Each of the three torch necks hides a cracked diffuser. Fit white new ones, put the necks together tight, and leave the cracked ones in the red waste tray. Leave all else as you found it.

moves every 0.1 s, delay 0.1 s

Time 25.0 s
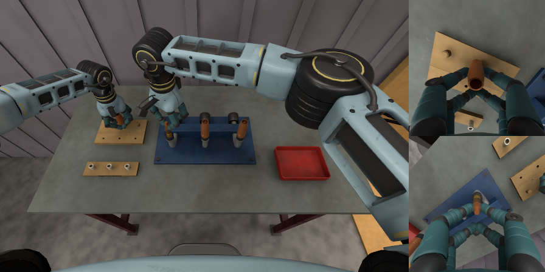C557 R476613335500600500421500562007t519488630i519512631m481506628r481494628e544552301 L423646357498600500593502537018t519516631i519481631m481494626r481506626e400564289 E500557

R507499490500563500500 L501497499t500509500i500492500m500488503r500512503
R505499488500572500500 L501489499i500492500m500487504r500514504
R504499487500576500500m500501500r500499500 L501477498i500497500m500488504r500513504
R501499486500577500500 L499462493t500501500i500501500m500491502r500509502
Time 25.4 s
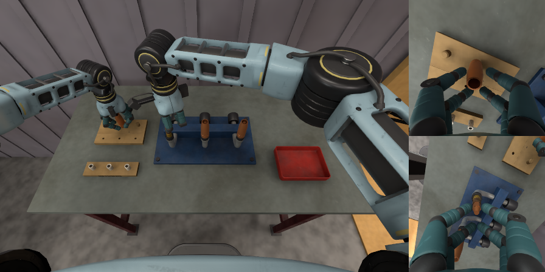C557 R477613332500600500470500595014t519485630i519515631m481509628r481491628e547552301 L423645357498600499593502537033t519524631i519474631m481484628r481515628e400564289 E500557

R498499487500578500500 L496453485
R496499488500578500500m500503501r500497501 L490460468r500503501
R494499489500578500500t500499501i500501500m500505502r500495502 L484475451m500498501r500502501
R492500490500578500500 L480489437499500499500
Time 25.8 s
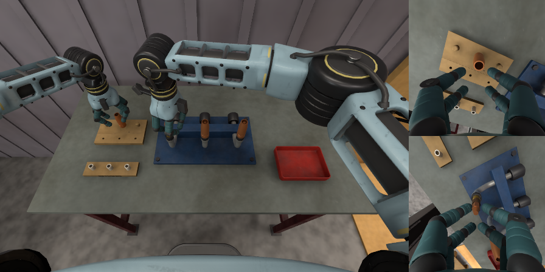C557 R477613329500600500551500586015t519485630i519516631m481509628r481491628e548552301 L422633354498600500593502537034t519525631i519474631m481476630r481523630e394558285 E500557

R490500492500578500500t500499500 L478496431
R489500495500578500500t500499500i500501500m500503501r500497501 L478499429499500498500
R489499498500578500500m500503501r500497501 L478501429
R490499501500578500500t500499500m500503501r500497501 L479506433
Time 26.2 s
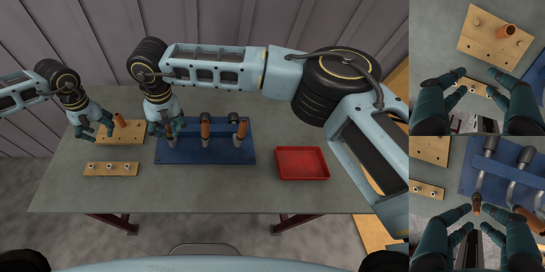C557 R474613326500600500598500518017t519484631i519517631m481514630r481486630e546552301 L415631334498600501593501537034t519525631i519475631m481475631r481525631e381556269 E500557

R490499503500578500500i500501500m500503501r500497501 L481514439499500499500
R491499505500577499500t500499500 L487526455
R492500507500577499500 L492535472
R495500509500578500500 L497538486
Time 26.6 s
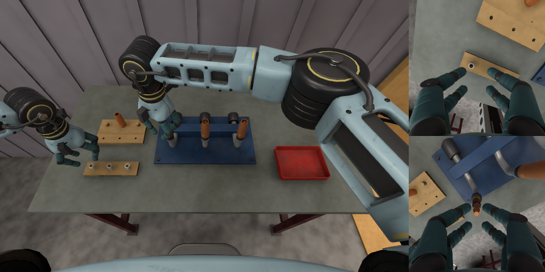C557 R470613328500600500579500438019t519483631i519517631m481517631r481483631e542552300 L408634316500600501593500537034t519525631i519475631m481475631r481525631e374555252 E500557

R497500511501578500500 L499534494
R499499511501578500500 L500523497
R501499510501578500500 L501511498
R504499510500578500500
